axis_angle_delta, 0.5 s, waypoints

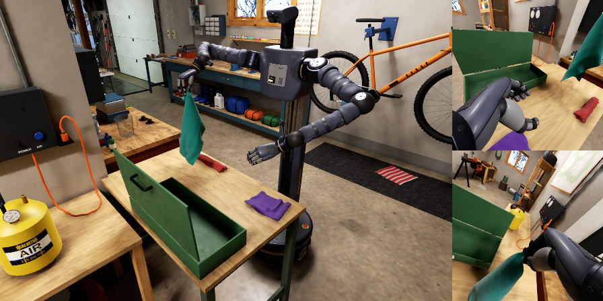R 570 -259 525, 28 10 -96, 95 -15 26, 0, tips 13 42 124, 22 48 125, 2 48 126, -13 47 122, -27 49 110. L 483 175 279, -11 -68 -72, -96 26 -10, 52, tips 15 -13 124, 21 -81 125, 4 -81 125, -12 -82 121, -27 -83 110. Base. Camera 1371 953 926, -59 -66 -46, -74 68 -2

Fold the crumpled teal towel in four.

right position: -0.6 7.6 2.7; rotation: 0.12 -0.24 0.96 11.2; thumb: 0.6 3.1 -1.6; index: -0.4 -1.8 -0.8; middle: 0.3 -1.0 -0.6; ring: 0.0 0.0 0.0
left position: 0.5 -2.9 -0.7; rotation: -0.40 0.40 0.82 15.9; gripper: 5.2; thumb: 0.0 0.0 0.0; index: 0.0 0.0 0.0; middle: 0.0 0.0 0.0; ring: 0.0 0.0 0.0
base: 0.0 0.0 0.0
